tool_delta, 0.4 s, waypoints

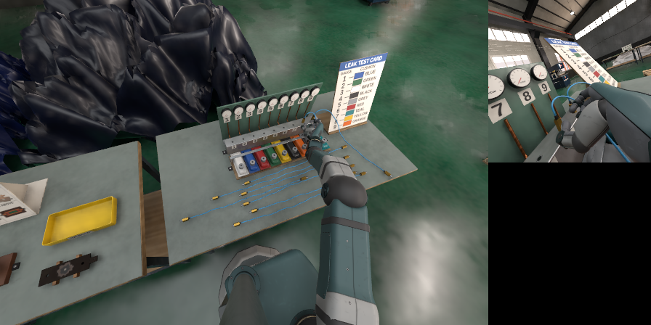R 345 665 638, -35 34 87, 88 -21 44, 11, tips 18 28 106, 18 65 107, 6 43 72. Base. Head 70 60. Camera 1565, 0 87 50, 100 0 0

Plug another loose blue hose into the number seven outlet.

R523482434507490524498t500503499i500498499m500501501
